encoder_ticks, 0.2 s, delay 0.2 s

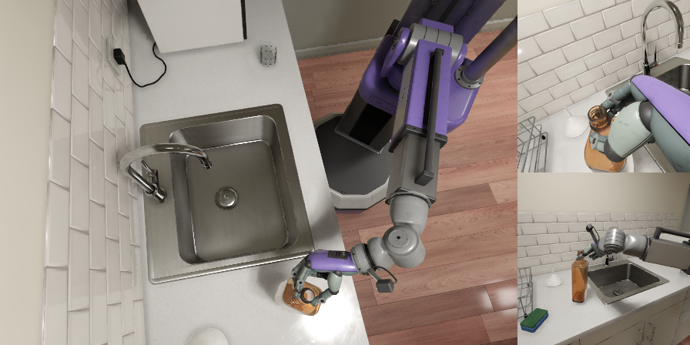R joints -11 101 130 -52 -65 128, 812 0 1169, 82 0 -58, 0 -100 0, 24, tips 14 25 121, 24 63 122, 6 65 123, -8 29 64, -17 31 56. Torso joints 656. Camera 835 -99 1911, -27 -17 -95, -50 86 -1
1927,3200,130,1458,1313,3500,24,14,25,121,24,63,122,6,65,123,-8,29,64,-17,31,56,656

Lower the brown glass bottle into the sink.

1977,3254,91,1477,1274,3451,9,18,53,111,21,51,118,5,50,116,-8,29,63,-17,31,57,656
